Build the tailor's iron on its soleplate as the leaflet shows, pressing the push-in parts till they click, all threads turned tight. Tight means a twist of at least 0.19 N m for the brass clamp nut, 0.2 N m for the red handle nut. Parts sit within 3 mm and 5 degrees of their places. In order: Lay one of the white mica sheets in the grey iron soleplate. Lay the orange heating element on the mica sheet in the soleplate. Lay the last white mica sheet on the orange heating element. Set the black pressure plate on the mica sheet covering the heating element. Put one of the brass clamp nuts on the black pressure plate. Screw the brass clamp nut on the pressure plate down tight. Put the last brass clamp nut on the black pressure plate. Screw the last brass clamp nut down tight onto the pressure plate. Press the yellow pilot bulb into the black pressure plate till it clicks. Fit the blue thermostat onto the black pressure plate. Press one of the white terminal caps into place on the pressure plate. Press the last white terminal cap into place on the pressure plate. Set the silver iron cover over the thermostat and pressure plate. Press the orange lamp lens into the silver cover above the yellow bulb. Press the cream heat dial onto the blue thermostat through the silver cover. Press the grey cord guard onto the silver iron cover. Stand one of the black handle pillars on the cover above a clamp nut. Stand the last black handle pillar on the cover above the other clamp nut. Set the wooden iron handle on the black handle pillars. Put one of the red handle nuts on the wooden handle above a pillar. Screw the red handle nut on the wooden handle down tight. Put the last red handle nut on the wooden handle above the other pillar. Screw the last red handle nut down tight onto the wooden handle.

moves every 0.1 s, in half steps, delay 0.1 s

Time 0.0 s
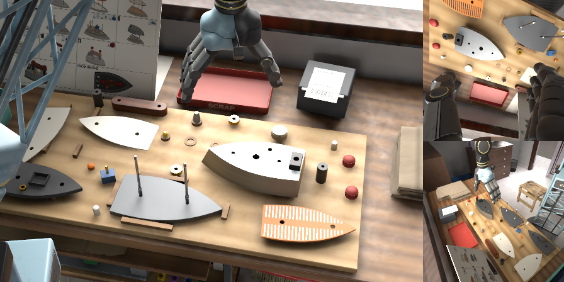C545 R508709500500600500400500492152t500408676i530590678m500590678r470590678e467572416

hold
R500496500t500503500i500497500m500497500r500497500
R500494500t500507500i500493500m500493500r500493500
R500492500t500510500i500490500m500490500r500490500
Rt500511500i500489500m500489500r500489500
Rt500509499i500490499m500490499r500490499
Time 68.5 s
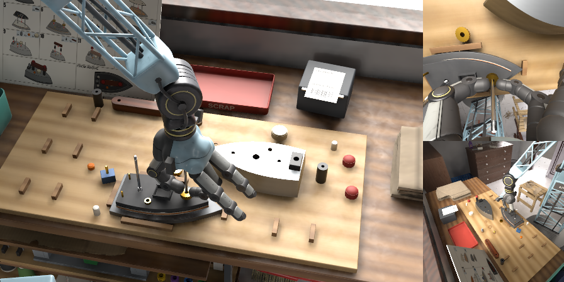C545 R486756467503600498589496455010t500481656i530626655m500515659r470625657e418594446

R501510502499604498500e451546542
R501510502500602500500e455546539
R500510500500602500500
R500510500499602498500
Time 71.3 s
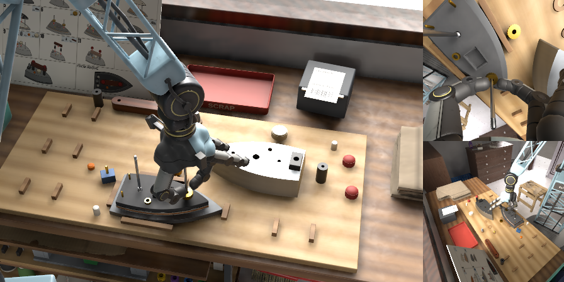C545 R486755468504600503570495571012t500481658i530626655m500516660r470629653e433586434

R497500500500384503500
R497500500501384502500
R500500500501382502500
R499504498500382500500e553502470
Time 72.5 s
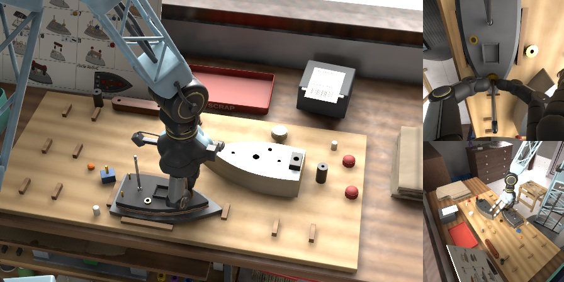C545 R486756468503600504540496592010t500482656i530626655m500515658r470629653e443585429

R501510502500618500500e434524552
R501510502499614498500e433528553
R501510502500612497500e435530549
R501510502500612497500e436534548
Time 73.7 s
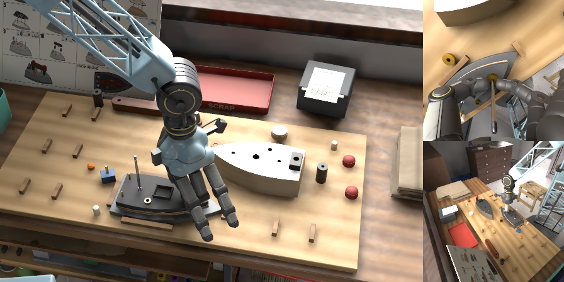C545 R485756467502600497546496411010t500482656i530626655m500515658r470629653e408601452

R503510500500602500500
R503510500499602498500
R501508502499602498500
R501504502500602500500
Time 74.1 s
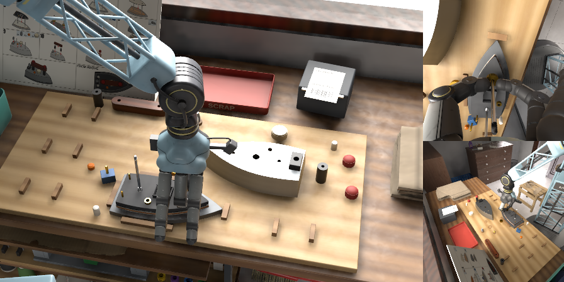C545 R485756467499600496479496402010t500482655i530626655m500515658r470629653e401609458

R501500502500598500500e474538522
R503500500500566500500
R501500502500530500500
hold
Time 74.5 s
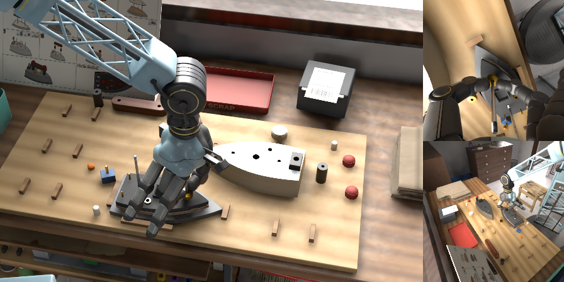C545 R485756467497600497432496427010t500481656i530626655m500515659r470629653e396615461

hold
Rm500500501
R498500501500484500500
R498498501500448500500
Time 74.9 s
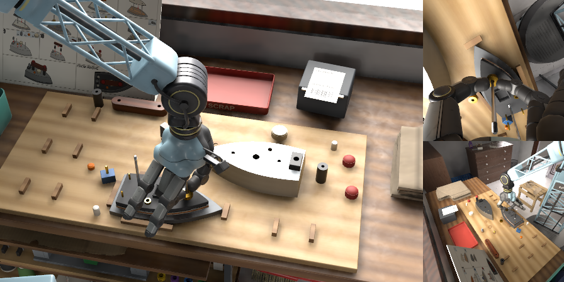C545 R485756467497600497431496427011t500481657i530626655m500515660r470629653e397615461

R498496501500418500500
R500496500500404500500e517468480
R503496500500402500500
R501498502500402500500
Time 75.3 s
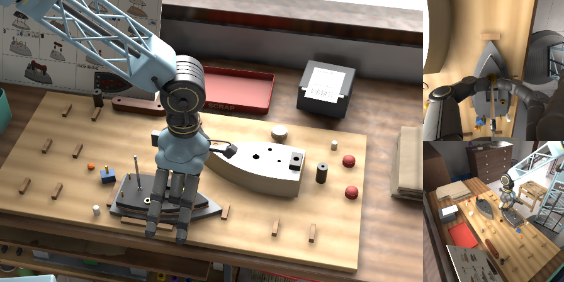C545 R485755466499600496481496402011t500481657i530626655m500515661r470629653e400610458

R503498500500402500500
R503498500500402500500
R501498502500400500500e535464471
R503500500502398499500
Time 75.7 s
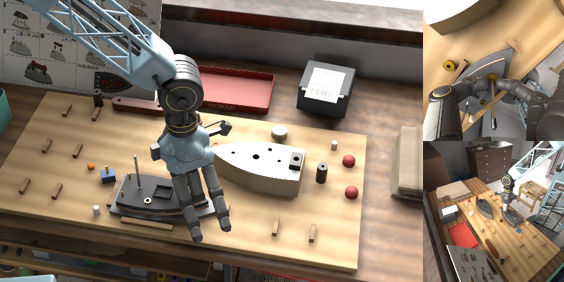C545 R485755467502600496548495412011t500481657i530626655m500515661r470629653e406602453

R503500500500398500500
R503500500500398500500
R501500502500398500500e549468465
R498500501500396500500
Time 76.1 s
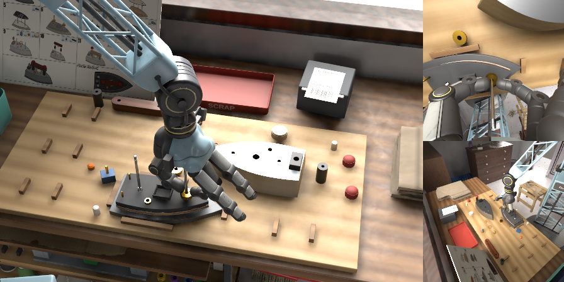C545 R486755467504600498594495465011t500481657i530626655m500515661r470629653e415595446

R500498503500394500500
R501498502500392500500
R501500502501392502500
R498500501500392503500
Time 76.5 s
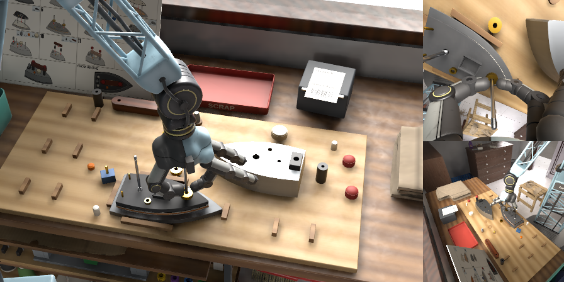C545 R486755468505600501592495538011t500481657i530626655m500515661r470629653e426589439

R498500501498390501500
R498498501500386500500
R497500500501384502500
R499500498501384502500e558492464
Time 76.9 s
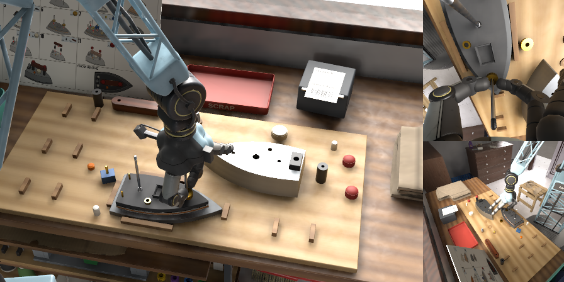C545 R486755468503600504538496592011t500481657i530626655m500515661r470629653e439585431

R498500501500384500500
R496504501500382500500
R497508500498402501500
R502512499500482503500
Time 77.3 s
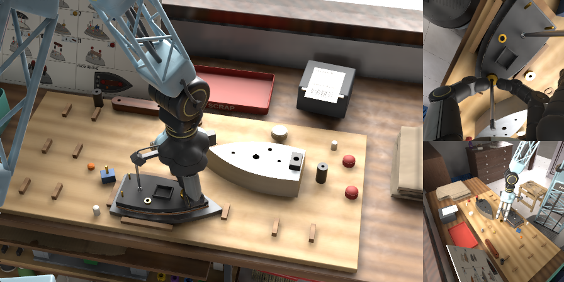C545 R485755468500600504458496591011t500481657i530626655m500515660r470629653e450584424

R500514500500566500500
R500512500500614500500
R500512500500622500500
R502512499500624500500t500499502m500502502
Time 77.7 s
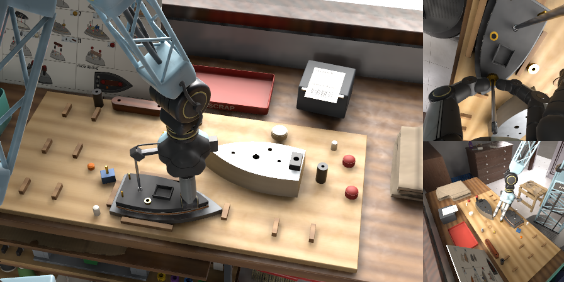C545 R485756468501600504498496600009t500482656i530626655m500514659r470629653e448585426

R502510499500622500500
R502510499500620500500
R502510499500616497500e433524551
R500510500500614497500e430528553
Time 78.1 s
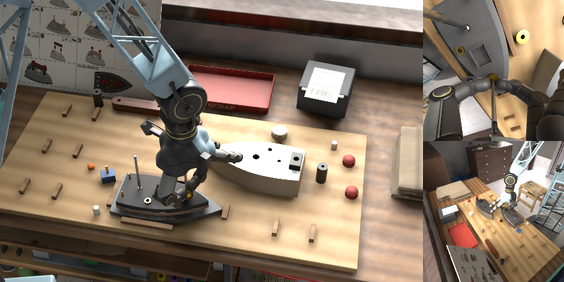C545 R486756468503600503571496570009t500482656i530626655m500514659r470629653e437587433

R501510502499612498500
R501510502500612500500
R501510502499612498500
R501510502500610497500
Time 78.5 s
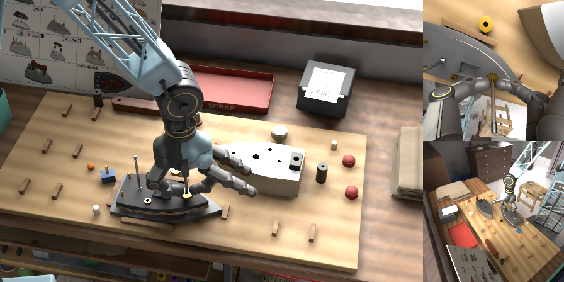C545 R486756467503600500600497501009t500482656i530626655m500514658r470629653e424591442

R501510502500608497500
R501510502499606498500
R501510502499604498500e444550545
R501510502499602498500e447550543
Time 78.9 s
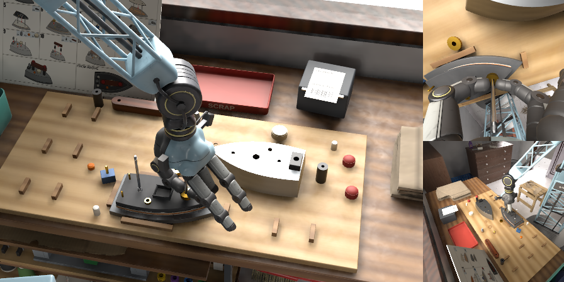C545 R485756467502600497575496434009t500482656i530626655m500514658r470629653e414597449

R500510500499602498500e453550538
R500510500499602498500e459548536
R500510500499602498500e463548533
R500510500499600498500e469546531
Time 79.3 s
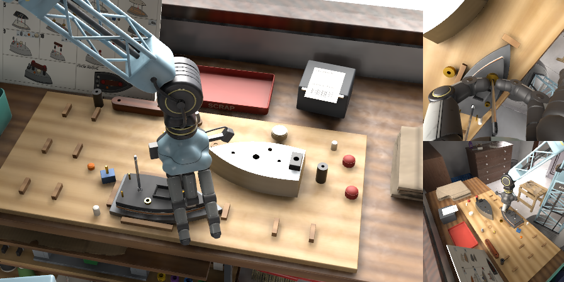C545 R485756467500600496516496401009t500482656i530626655m500514658r470629653e404605455

R500510500500600500500e472546529
R502506499500600500500
R500502500499598498500
R502498499499552498500
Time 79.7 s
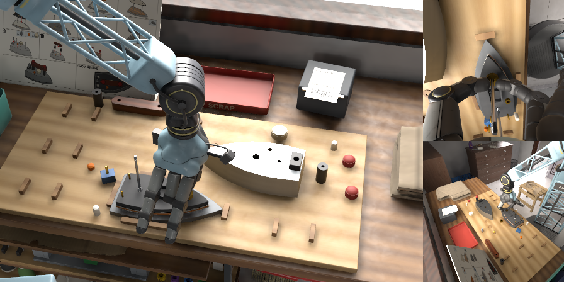C545 R484756467498600497451496413009t500481656i530626655m500514659r470629653e398613460

R500496500500478500500
R503494500500424500500m500501501e516474485
R503496500500404500500m500501501
R501498502500402500500
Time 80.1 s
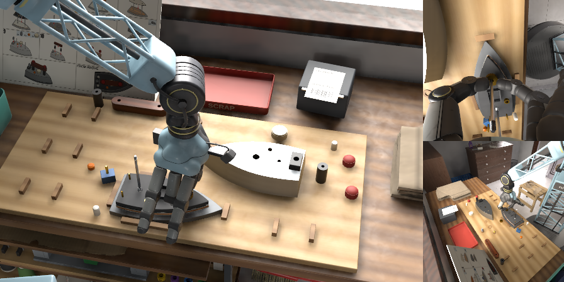C545 R485755467499600496467496406012t500481658i530626655m500516661r470629653e398612459

R503498500500402500500
R503498500500402500500e529466475
R503498500500400500500
R501500502500400500500
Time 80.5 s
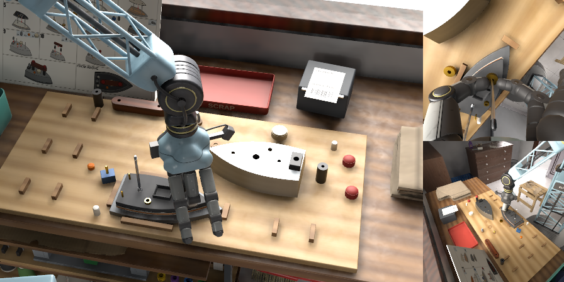C545 R485755467501600496535496406012t500480658i530626655m500516661r470629653e404604455

R503498500500400500500
R501500502500398500500
R501500502500398500500
R503500500500398500500
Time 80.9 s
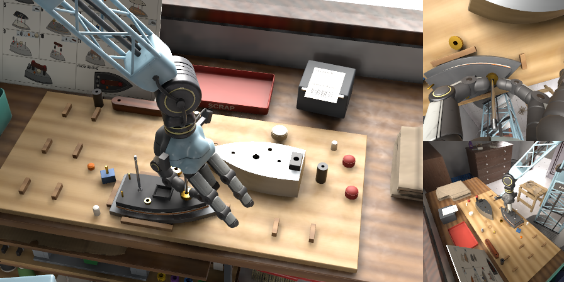C545 R486755467504600498588495452012t500481658i530626655m500516661r470629653e413597448

R501498502500398500500e551470464
R500498503500396500500
R500500503500396500500
R501500502500394500500
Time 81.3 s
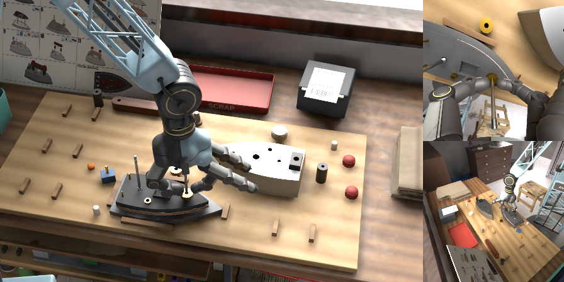C545 R486755468505600500597495522012t500481658i530626655m500516661r470629653e423591441

R500500500500392503500
R497500500500388503500
R498500501500386500500
R498500501500384500500
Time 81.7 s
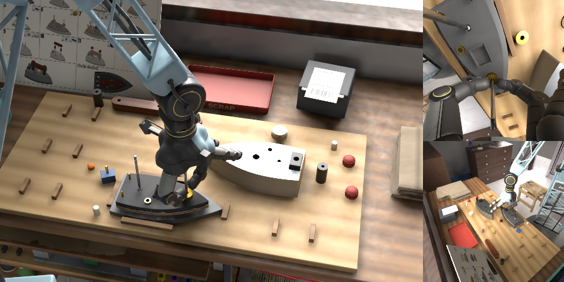C545 R486755468503600503554496584012t500481658i530626655m500516661r470629653e436586433

R497500500500382500500e556492465
R497502500500382503500
R497510500500384503500
R497516500500398500500
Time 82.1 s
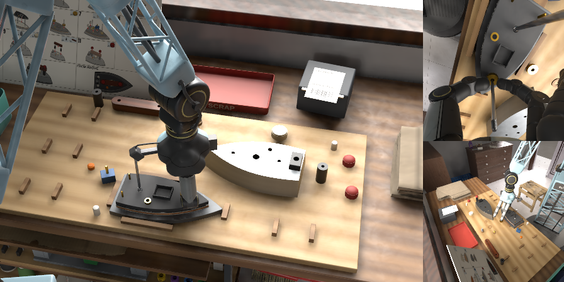C545 R485755468500600504475496597012t500481658i530626655m500516661r470629653e447584426

R499514498500438500500
hold
R500512500500498503500
Rm500502502
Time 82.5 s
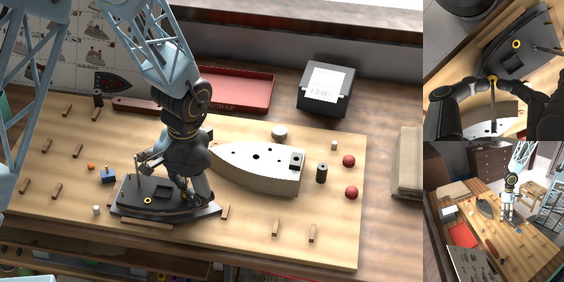C545 R485756468499600504441497580010t500482656i530626655m500515659r470629653e454585423

hold
R498512501500504500500t500498502
R500512500500536500500
R501510502500578500500
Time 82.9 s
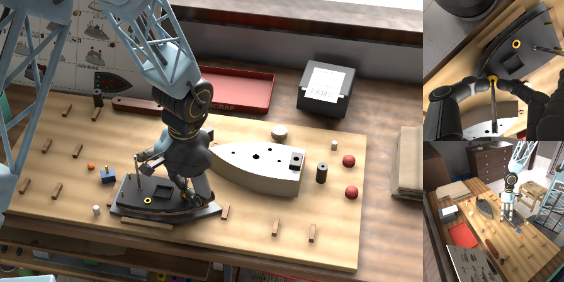C545 R485756468498600504442496581010t500482656i530626655m500515659r470629653e455585422

R501510502500610500500
R501510502500620500500
R502510499500622500500e438514547
R502510499500622500500e435516549
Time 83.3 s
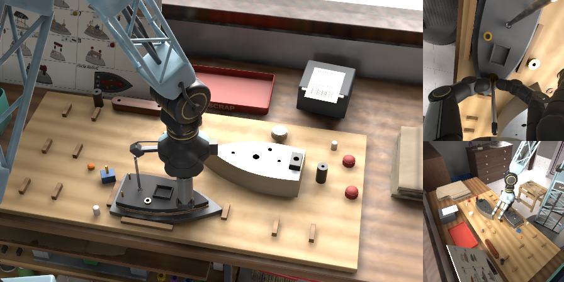C545 R486756468501600504510496599010t500481656i530626655m500515659r470629653e447585427

R502510499499622498500e435520549
R502510499499620498500e436522548
R500510500499616498500e436526548
R500510500502612499500e436528548
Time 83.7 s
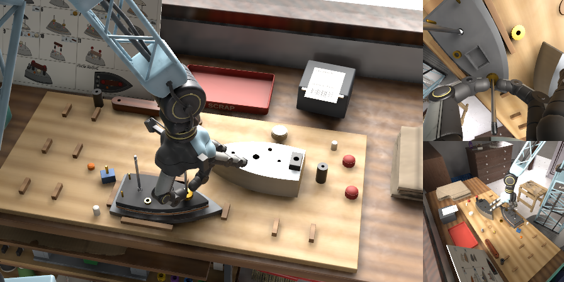C545 R486756468503600502579496561010t500481656i530626655m500515659r470629653e434588435

R500510500500610497500e436532548
R500510500500608497500e438536547
R501510502499606498500
R501510502499606498500
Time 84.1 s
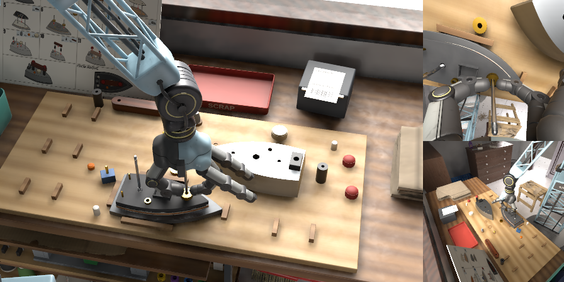C545 R486756467504600500600496491010t500481656i530626655m500515659r470629653e422592443

R501510502499606498500
R500510500499604498500
R500510500499604498500
R500510500499602498500e453548538
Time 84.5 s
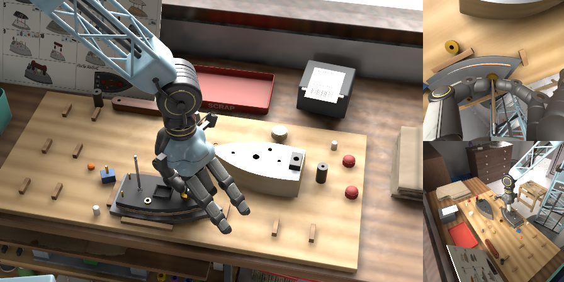C545 R485756467502600497570496429010t500481656i530626655m500515659r470629653e411599451

R500510500499602498500e455550537
R500510500499602498500e461550535
R500510500499602498500e464548532
R500510500499600498500e469546531
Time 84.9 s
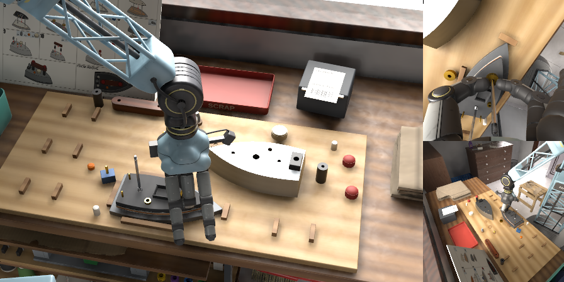C545 R485756467500600496508496400010t500481656i530626655m500514659r470629653e403607456

R501508502500600500500e473544528
R501504502500600500500e474538522
R500498500500582500500
R500496500500516500500
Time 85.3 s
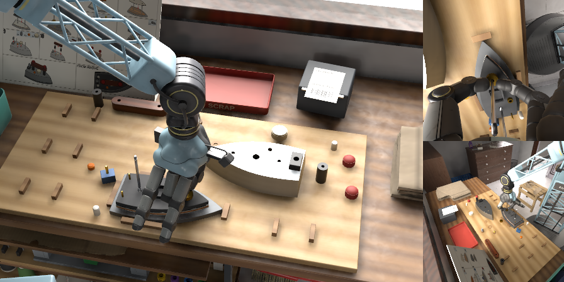C545 R485756467497600497444496417011t500481656i530626655m500515659r470629653e397614461

R503494500500448500500
R503494500500410500500e515470484
R503496500500402500500
R501498502500400500500
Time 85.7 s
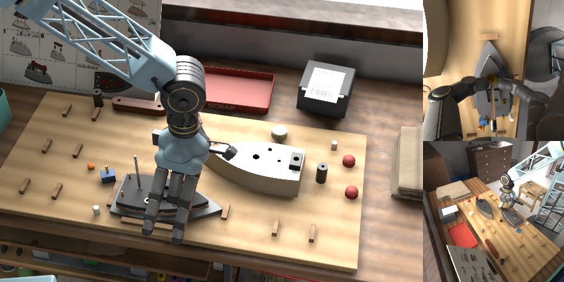C545 R485755467498600496475496403014t500480658i530626655m500517661r470629653e398612459

R503500500502402499500
R503500500502402499500
R503500500500402500500e534466475
R503498500500402500500
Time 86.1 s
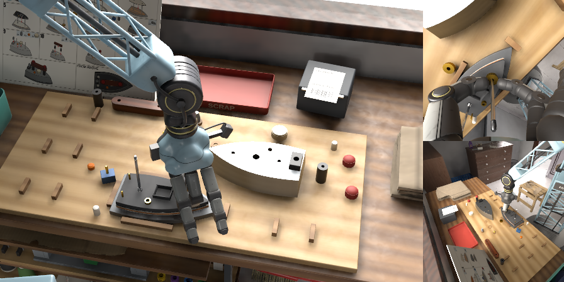C545 R485755467502600496543496410014t500480658i530626655m500517661r470629653e405604454

R501500502500402500500
R501498502500400500500
R501500502500398500500
R501500502500398500500
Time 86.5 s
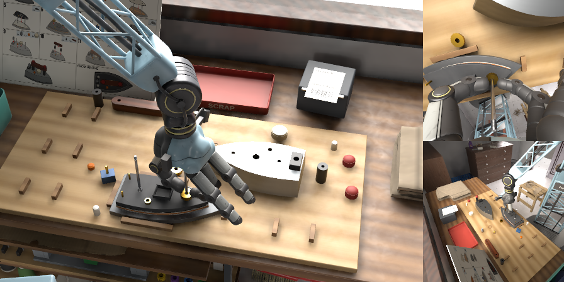C545 R486755467504600498591495459014t500480658i530626655m500517661r470629653e413597448

R500498500500398500500
R501498502500396500500e552472463
R500500503500394500500
R500500503500392500500
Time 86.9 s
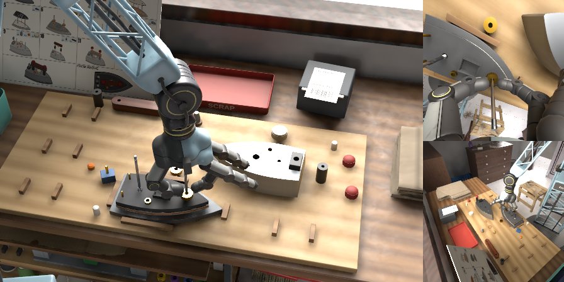C545 R486755468505600501595495529014t500480658i530626655m500517661r470629653e424590441

R498500501501390502500
R499500498500388503500
R500500500498386501500
R498500501500384500500
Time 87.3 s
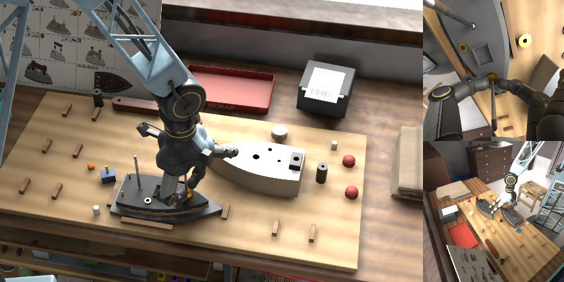C545 R486755468503600503547496588014t500480658i530626655m500517661r470629653e437586433

R496500501501382502500
R499502498500382503500e557496467
R499506498498384501500
R498510501500440500500
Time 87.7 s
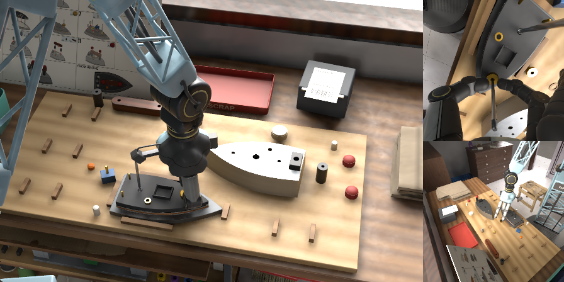C545 R485756468500600504467496594014t500480658i530626655m500517661r470629653e448584425

R500512500501528502500
R501514502501596502500
R501512502500620500500
R500512500499624498500m500502502
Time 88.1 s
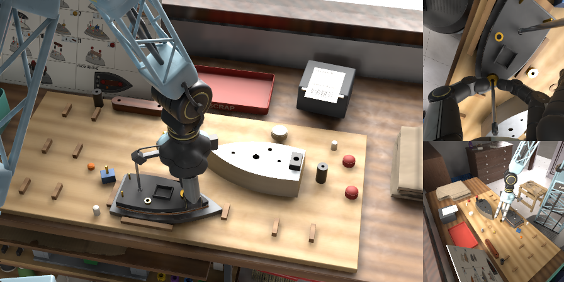C545 R485756468500600504487496599011t500481656i530626655m500515659r470629653e449585426

R502512499499624498500t500498502
R502510499500622500500m500503503e435520549
R502510499502618499500
R502510499500616497500
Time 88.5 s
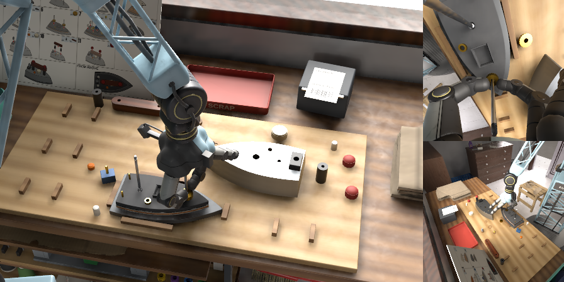C545 R486756468503600503564496576011t500481656i530626655m500515659r470629653e437587434

R502510499499612498500
R502510499499610498500
R502510499500608500500
R500510500499608498500
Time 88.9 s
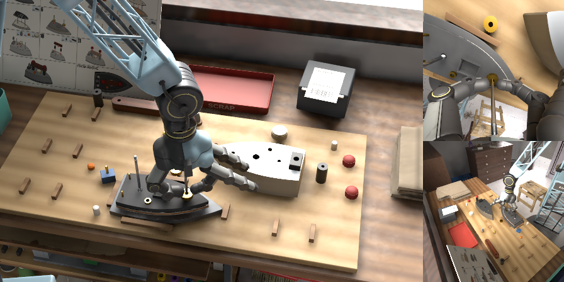C545 R486756467504600500599496511011t500480656i530626655m500515659r470629653e425591442

R500510500499606498500
R500510500499606498500e439546546
R500510500500604497500e444548545
R500510500499604498500e449548541
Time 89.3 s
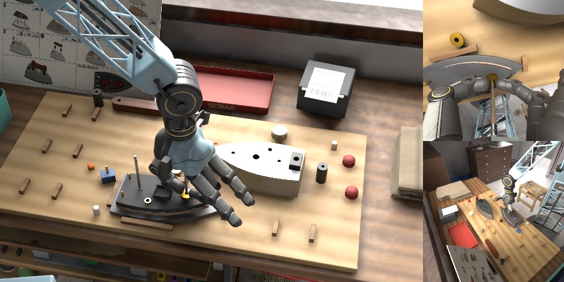C545 R486756467503600498582496443011t500480656i530626655m500515659r470629653e414598449

R500510500499602498500e456548538
R500510500499602498500e459548536
R498510501499602498500e461548535
R498510501500602500500e466548531
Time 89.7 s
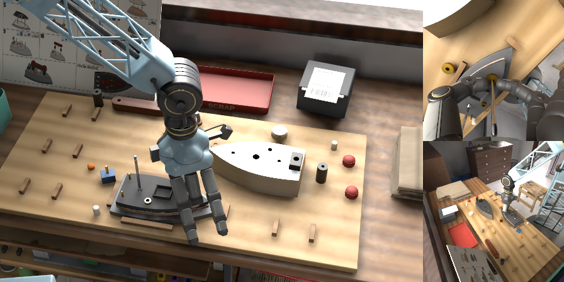C545 R485757467501600496527496404011t500480656i530626655m500515659r470629653e404605455

R498510501500600500500
R500508500499600498500
R501504502499600498500
R501500502500592500500e474534519
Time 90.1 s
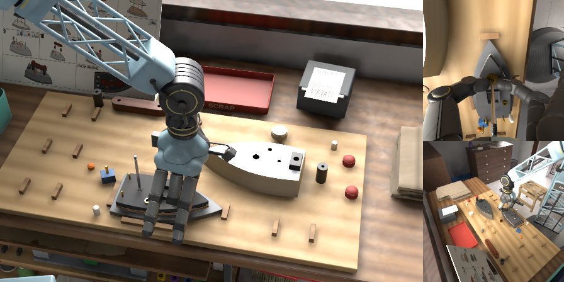C545 R485757467498600496460496409011t500480656i530626655m500515659r470629653e398613460

R500500503500560500500
R500502503500526500500
Rm500502502
hold
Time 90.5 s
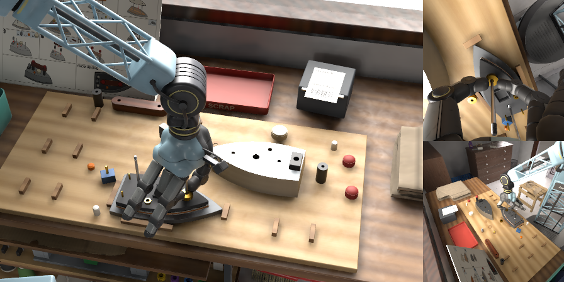C545 R485756467497600497431496428013t500480657i530626655m500516660r470629653e395617462

hold
R501498502502464499500
R500496500500426500500
R502494499500404500500
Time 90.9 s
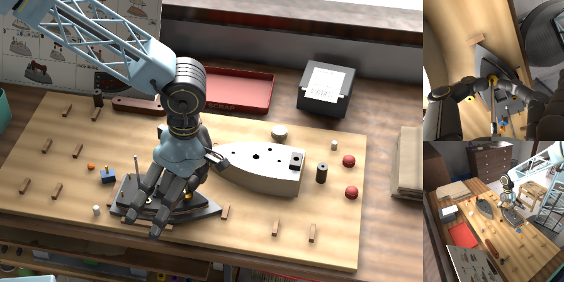C545 R485756467498600497443496418014t500479658i530626655m500516661r470629653e395616462

R503496500500402500500e520466480
R501498502502402499500
R503500500500402500500
R503498500500402500500
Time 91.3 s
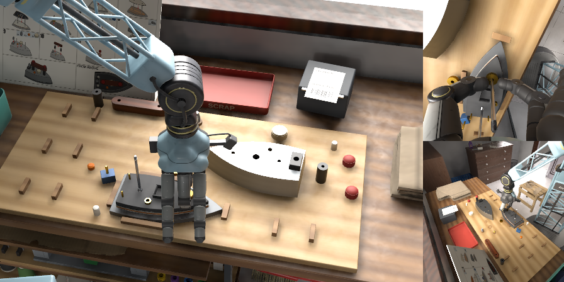C545 R485756467500600496508496400015t500479658i530626655m500518662r470629653e400609457

R503498500500402500500e534464475
R501500502500402500500
R501500502500402500500
R501500502500400500500
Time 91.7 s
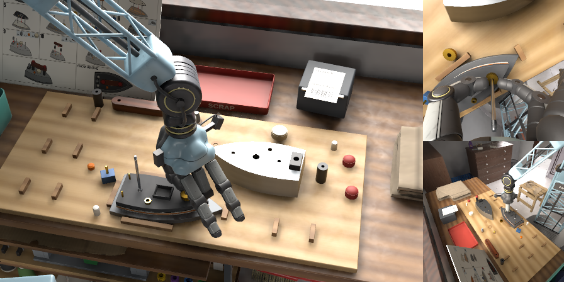C545 R485756467503600496570495428015t500479658i530626655m500518662r470629653e407601452

R502498499500398500500
R501498502500398500500
R502500503500398500500e553468465
R501500502500398500500
